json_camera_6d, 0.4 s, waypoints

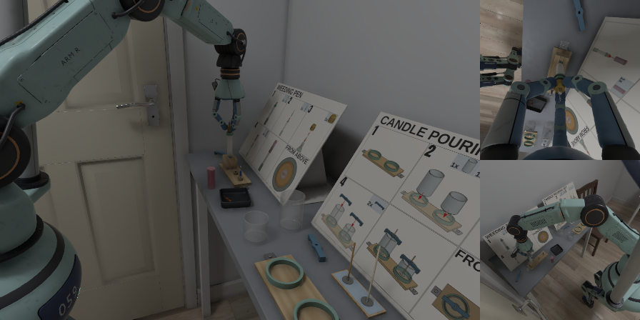R -33 -109 955, -2 93 38, 100 -1 8, 13, tips 0 -15 146, 13 6 145, -12 8 145. Base. Camera 1230, 1 -93 -38
{"arm": {"position": [-0.033, -0.109, 0.955], "rotation": [-0.081, -0.377, 0.923, 0.997, -0.012, 0.082], "gripper": 0.013, "thumb": [0.000, -0.015, 0.146], "index": [0.013, 0.006, 0.145], "middle": [-0.012, 0.008, 0.145]}, "base": [0.000, 0.000, 0.000]}

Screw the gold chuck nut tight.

{"arm": {"position": [-0.033, -0.109, 0.955], "rotation": [0.775, -0.228, 0.589, 0.632, 0.304, -0.713], "gripper": 0.000, "thumb": [0.000, -0.006, 0.141], "index": [-0.001, 0.001, 0.138], "middle": [-0.001, 0.000, 0.139]}, "base": [0.000, 0.000, 0.000]}
